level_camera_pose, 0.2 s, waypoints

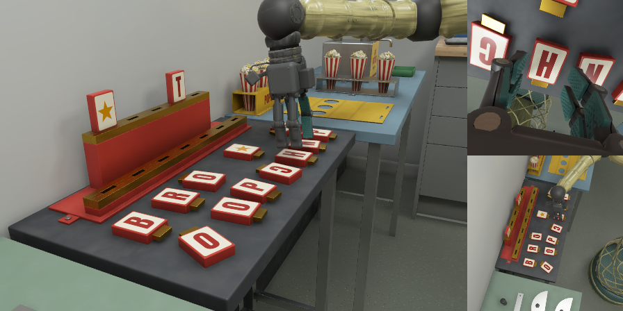R 118 263 803, 13 99 -8, 47 1 88, 58. Camera 320, -1 35 94, 100 2 0
R529566451513599492547501588058

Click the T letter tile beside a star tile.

R530566451515599492547500588058
